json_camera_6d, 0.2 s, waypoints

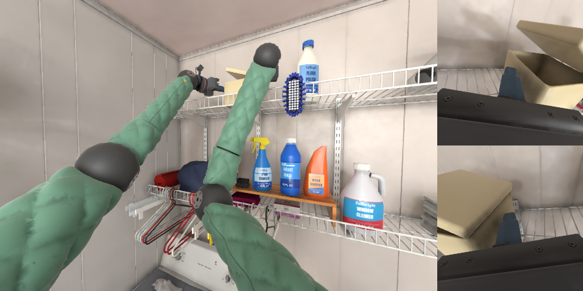R 195 -281 744, 16 6 99, 99 1 -16, 0. L 29 -288 834, 80 -2 60, 60 3 -80, 0. Head -17 1. Camera 851, 0 -100 -4
{"right": {"position": [0.195, -0.281, 0.744], "rotation": [0.014, -0.998, 0.054, 0.987, 0.005, -0.161], "gripper": 0.000}, "left": {"position": [0.029, -0.288, 0.834], "rotation": [0.003, -0.999, -0.034, 0.598, 0.029, -0.801], "gripper": 0.000}, "head": [-0.305, 0.025]}

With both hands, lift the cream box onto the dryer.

{"right": {"position": [0.183, -0.280, 0.749], "rotation": [0.022, -0.998, 0.053, 0.985, 0.013, -0.170], "gripper": 0.000}, "left": {"position": [0.034, -0.285, 0.827], "rotation": [0.008, -0.999, -0.034, 0.585, 0.033, -0.810], "gripper": 0.000}, "head": [-0.305, 0.025]}
